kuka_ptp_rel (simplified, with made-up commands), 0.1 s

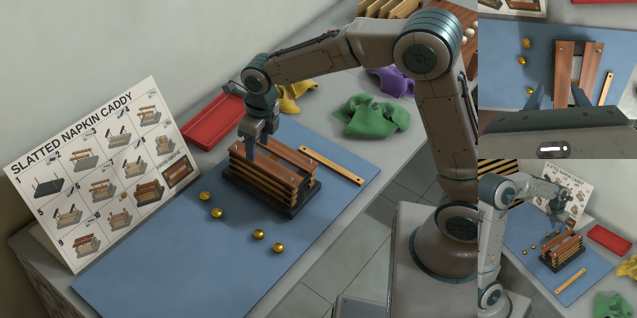R joints 14 21 -1 105 1 53 3, 526 -117 174, 2 0 -100, -30 -95 -1, 54. Torso joints 502. Base. Camera 350 760 1091, 17 -66 -73, -97 -24 0

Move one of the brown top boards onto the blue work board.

PTP_REL {A1 1.48, A2 -0.76, A3 -0.96, A4 1.17, A5 0.25, A6 -0.33, A7 -0.55}
